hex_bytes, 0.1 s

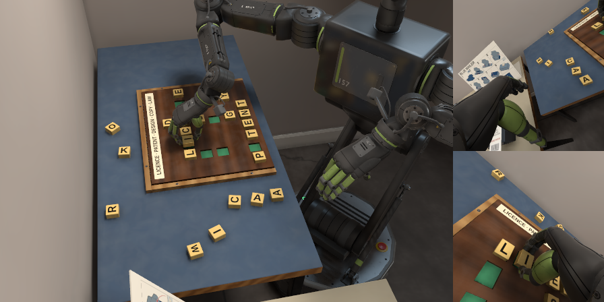R -113 971 1017, 1 100 0, -98 1 -19, 29, tips 15 25 124, 24 69 125, 6 69 125, -10 42 56, -22 42 51. L 271 795 691, -1 100 -1, 95 1 32, 96, tips 15 12 123, 21 -106 124, 4 -106 125, -13 -107 122, -28 -104 102. Base. Camera 1016, 0 71 70, 100 0 0

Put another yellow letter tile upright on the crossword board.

803801822800800800D9B800800800800800800800800800800800800800800800800800800800800800000800800800800800800800800800800800800800800800800800800
